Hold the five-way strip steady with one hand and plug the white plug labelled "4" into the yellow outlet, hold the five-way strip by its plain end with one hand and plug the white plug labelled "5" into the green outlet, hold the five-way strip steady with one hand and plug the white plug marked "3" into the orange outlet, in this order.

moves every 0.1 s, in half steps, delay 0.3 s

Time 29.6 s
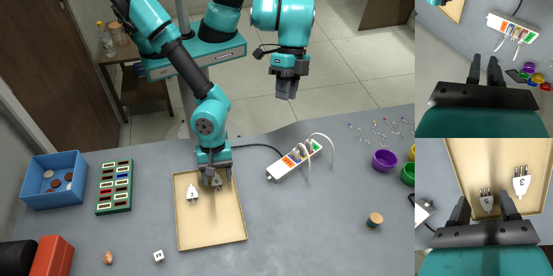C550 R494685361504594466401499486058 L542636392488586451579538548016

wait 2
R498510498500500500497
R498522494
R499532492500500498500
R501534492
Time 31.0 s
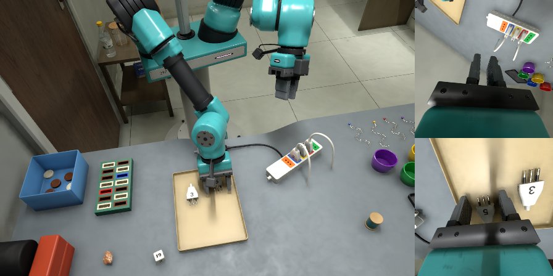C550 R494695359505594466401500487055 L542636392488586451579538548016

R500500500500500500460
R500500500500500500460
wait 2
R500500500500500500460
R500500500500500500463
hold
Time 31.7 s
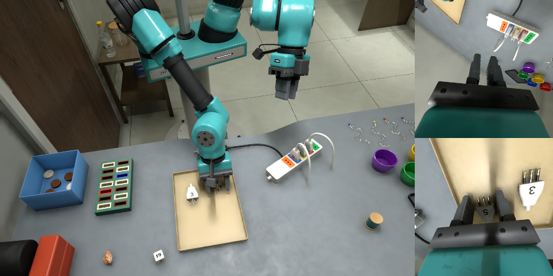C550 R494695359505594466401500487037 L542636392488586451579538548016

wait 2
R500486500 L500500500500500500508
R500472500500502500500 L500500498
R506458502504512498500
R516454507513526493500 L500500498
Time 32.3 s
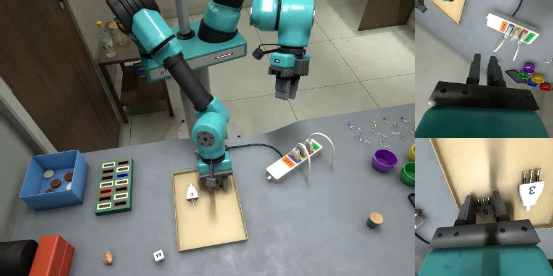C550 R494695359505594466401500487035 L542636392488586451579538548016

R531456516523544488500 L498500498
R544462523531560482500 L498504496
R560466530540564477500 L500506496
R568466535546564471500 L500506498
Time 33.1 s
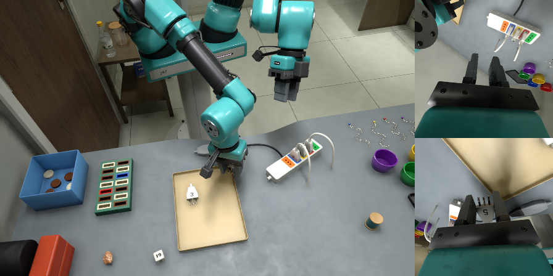C550 R509678367516599497414515549035 L542637391489586451579538548024

R584454536551526453500 L499520492
R566460527541516459500 L497526488
R539474515526508474500 L497526486
R516488505513504487500 L497522488
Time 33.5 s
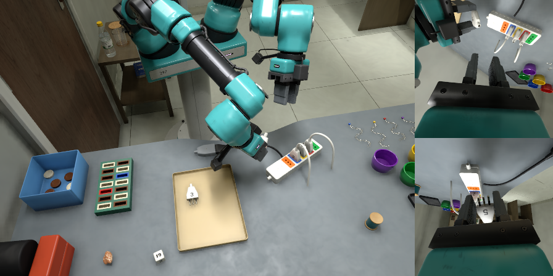C550 R529667377551582526439513578035 L542639390489586451579538548024

R504498502 L498514494
L498504498
R500500500
hold
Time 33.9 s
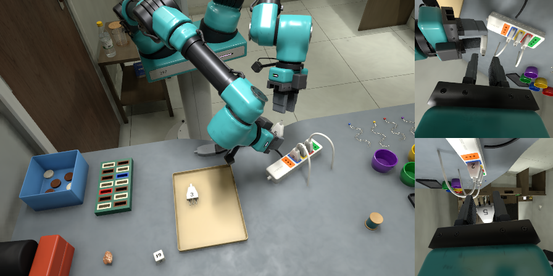C550 R536663380565568535445510583035 L541644387488586451579538548024

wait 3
L498506498
L496512494
L495520490
L495528486498498500500
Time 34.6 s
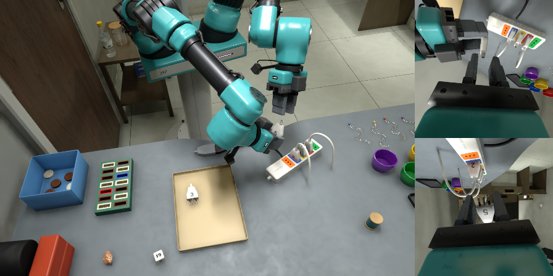C550 R536663380565567535445510583035 L541645387489586451579538548024

L495534482
L495534482
L497526484
L499516490
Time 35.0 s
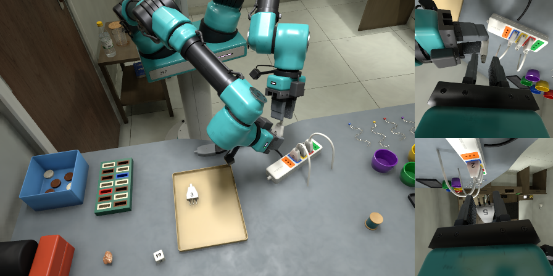C550 R536663380565567535445510583035 L540650385489586450579538549024

hold
hold
hold
L500500500500500500476
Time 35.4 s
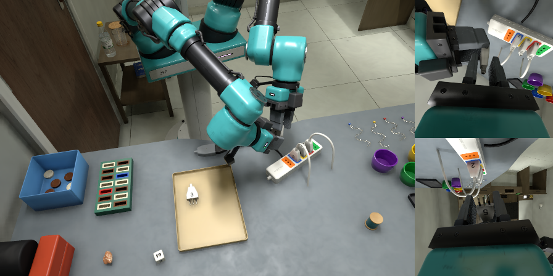C550 R536663380565567535445510583035 L539655382489586450579538549024

hold
hold
hold
R500500500
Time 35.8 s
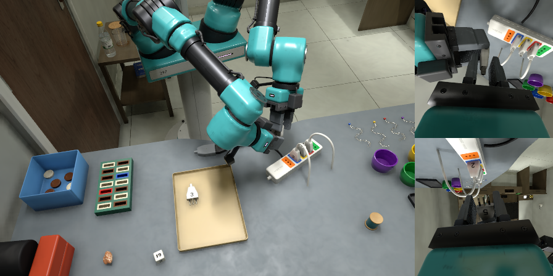C550 R536663380565567535445510583035 L539655382489586450579538549015

hold
hold
hold
R500500500500500500533
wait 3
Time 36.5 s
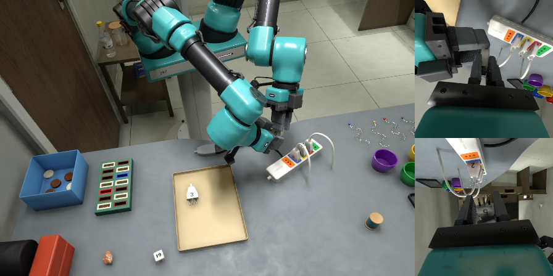C550 R536663380565567535445510583036 L539655382489586450579538549012

hold
hold
L502500502
R498500498 L504498502
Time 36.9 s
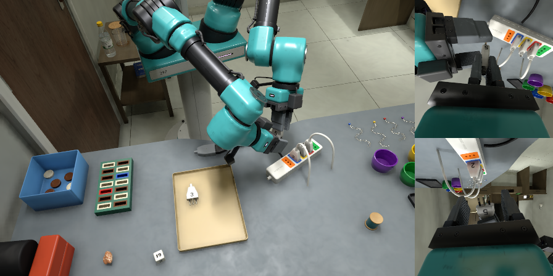C550 R536663380565567535445510583068 L539655382489586450579538549012

R496502496 L510496507
R492504495 L517494513
R493508491498498506500 L529494520504500496500
R495514486495498514500 L544496529511500493500
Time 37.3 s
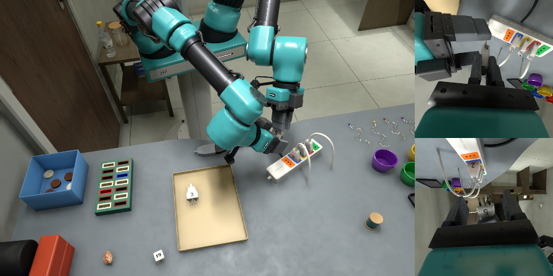C550 R536663379565567535445510583068 L540654382489586450579538549012

R501526482492498522500 L559504538519500487500
R506538476488496531500 L575518545525498480500
R508552472485498537500 L579532548528496476500
R510560473483500539500 L577540547526496476500
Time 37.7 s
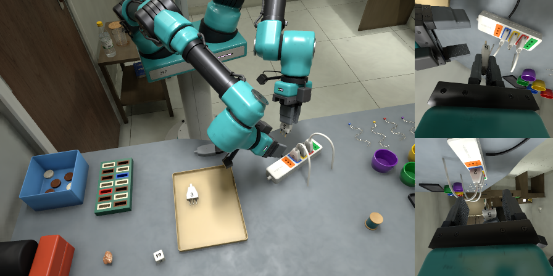C550 R535666376558574534443507582068 L549654389494590457580530551012

R508556478486500533500 L563540539522496477500
R505546484488502523500 L548532527517498483500
R503526490493502512500 L527520516509498491500
R502510496
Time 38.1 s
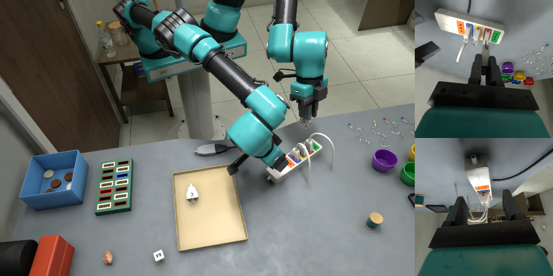C550 R536678371535590525442500581068 L566662398511596475582506557012

R500504498498500502500
R500500500
L500500500502500500500
hold
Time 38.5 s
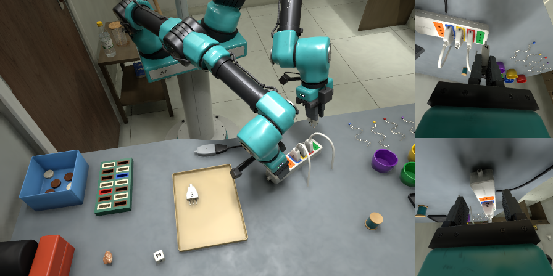C550 R536681370531593522442500582068 L569664400515596478582500558012

hold
hold
R500506500 L497504492
R500514500 L493512485498502498500
R502524500 L500526478
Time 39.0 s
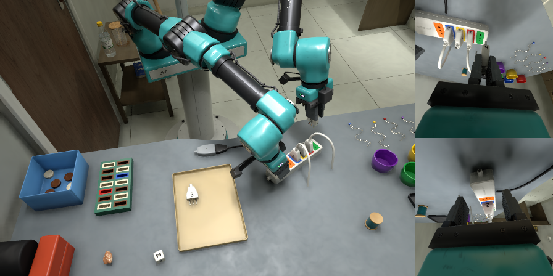C550 R537681370530593522442500582068 L569664400515597479582500558012

R504528500 L506536474
R504532500 L512540477
R502530502 L511532481
R502524502 L511526487
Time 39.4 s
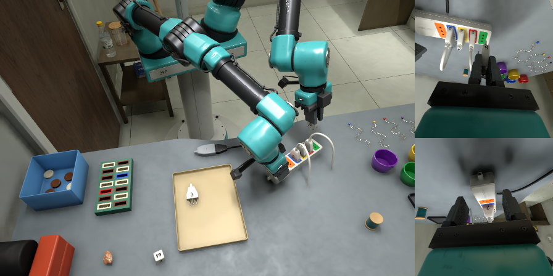C550 R537685370531593521442500582068 L569668397516596478582499557012

R500516500 L507518490
R500510500 L504508494
R500504500 L500502498
hold
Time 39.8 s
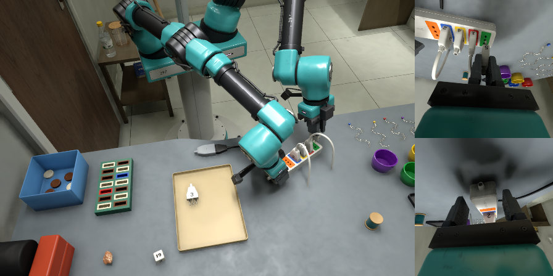C550 R537690370530593522442500582068 L571675393516596478582499557012

hold
R500500500500500500460
R500500500500500500460
R500500500500500500460
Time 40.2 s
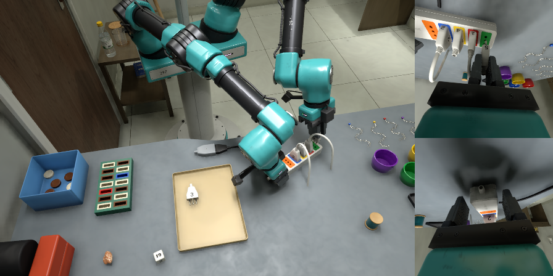C550 R537691370530593522442500582068 L571676393516596478582499557012

R500500500500500500460
R500500500500500500490
R500500500500500500490
R500500500500500500490
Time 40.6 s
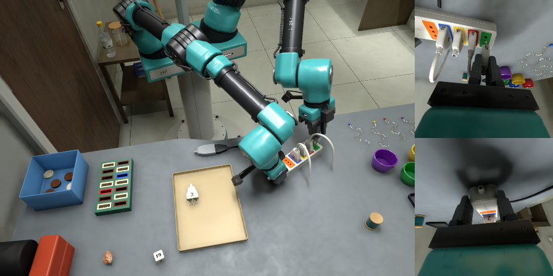C550 R537691370530593522442500582049 L571676393516596478582499557012

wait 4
L500504500
L500510498
L502514498
L502514500500498498500
L500514500
L498516500
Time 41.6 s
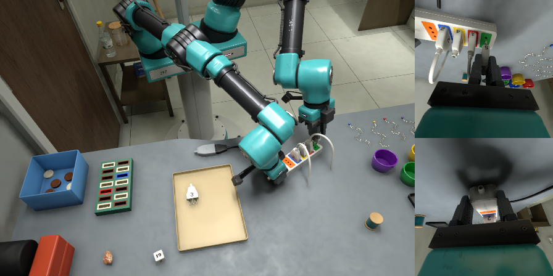C550 R537691370530593522442500582049 L571677392516596478582499557012

L500514500
L500512500
hold
hold
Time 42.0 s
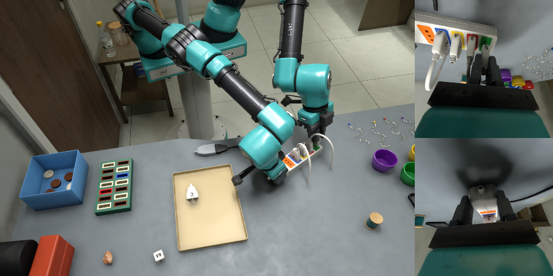C550 R537691370531593522442500582049 L571680392517596478582499558012

hold
L500516500
L500524500
L500528500
L500530500
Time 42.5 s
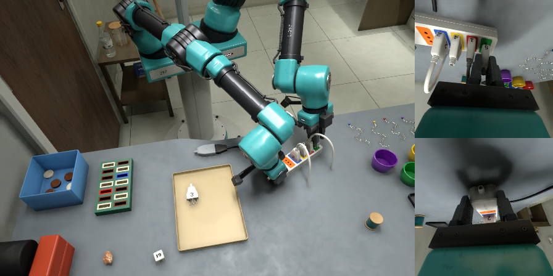C550 R537691370531593522442500582049 L571681392517596478582499558012

L500534500
L502536500
L500530500
hold
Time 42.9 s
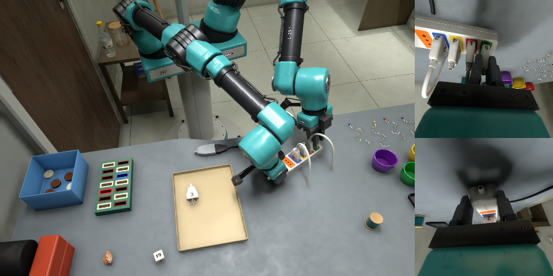C550 R537691370531593522443500582049 L571683392517596478582499558012

L500520500
L500510500
L500502500
L500496500
hold
L500496500
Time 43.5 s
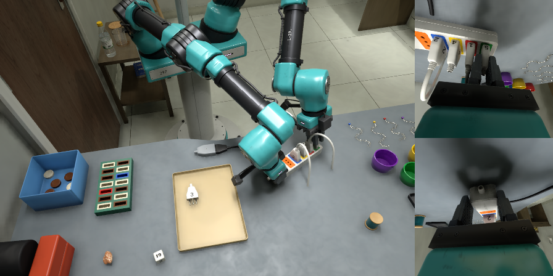C550 R537691370531593522443500582049 L571684392517596478582499558012

hold
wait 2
R500500500498498500510 L500498500500500502510
R500500500498498500509 L500498500500500502504
L500498500500500500500
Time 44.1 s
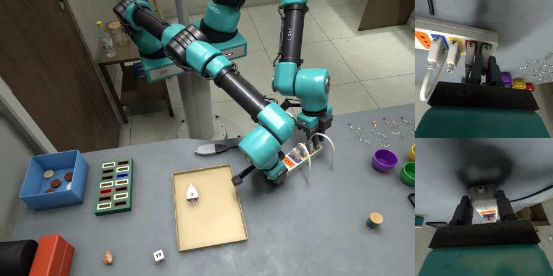C550 R537691370531593522443500582049 L571683392517596478582499558012

hold
R500498500
R500496500 L498498502
R498486498 L496490504
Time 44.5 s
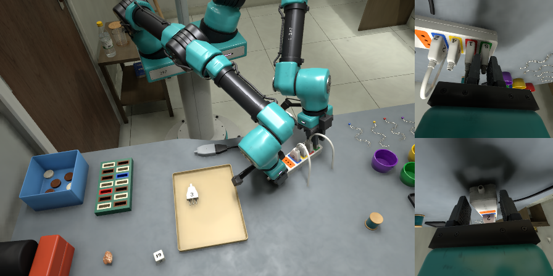C550 R537691370531593522442500581058 L572683392516596478582499558016

R496470498 L495478508
R483458491496498504500 L491462513
R461456483487492507500 L487450519
R432466473475482512500 L478442525498500500500
